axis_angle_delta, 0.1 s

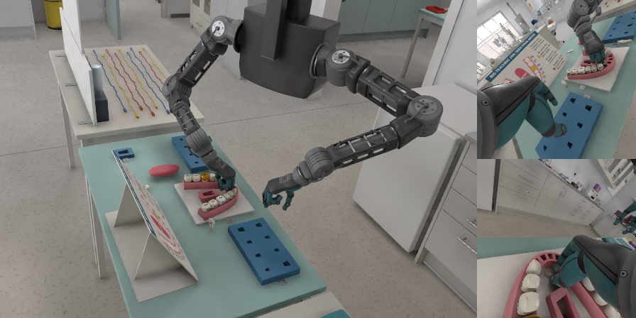R 315 1 45, -1 5 -100, -22 97 6, 2, tips 15 34 125, 16 59 125, 7 44 74, -10 40 66. L 414 271 174, 1 0 -100, -51 86 0, 28, tips 15 -17 124, 15 -77 125, 6 -43 74, -10 -40 66. Base. Camera 1443 750 1082, -71 -44 -55, -58 81 9

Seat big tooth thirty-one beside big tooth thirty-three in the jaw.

right position: 0.0 0.0 0.0; rotation: -0.99 -0.09 0.15 0.1; gripper: 0.2; thumb: 0.0 0.0 0.0; index: -0.1 0.2 0.1; middle: 0.0 0.0 0.0; ring: 0.0 0.0 0.0
left position: 0.0 0.0 0.0; gripper: 2.8; thumb: 0.0 0.0 0.0; index: 0.0 0.0 0.0; middle: 0.0 0.0 0.0; ring: 0.0 0.0 0.0
